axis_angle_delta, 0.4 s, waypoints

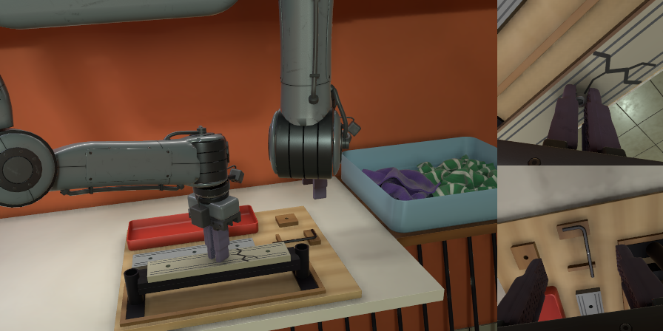R 324 -341 163, 0 0 -100, -100 0 0, 72. L 196 -102 106, 0 -1 -100, -79 -62 0, 11. Base. Camera -605 -45 590, 92 -15 -36, -18 -98 -6

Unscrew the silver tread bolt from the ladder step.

right position: 0.0 0.0 0.0
left position: 0.0 0.0 0.1; rotation: 0.00 0.00 1.00 8.0; gripper: 2.2
